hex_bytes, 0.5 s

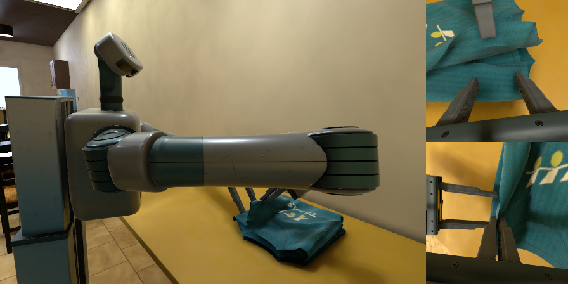R 203 358 793, -42 77 48, 51 64 -58, 4. L 156 415 846, 41 79 -47, -75 0 -66, 71. Base. Camera 1293, 1 18 98, 100 -3 0

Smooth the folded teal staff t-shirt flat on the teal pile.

805800800800800800F4285880387C800800800729800800800
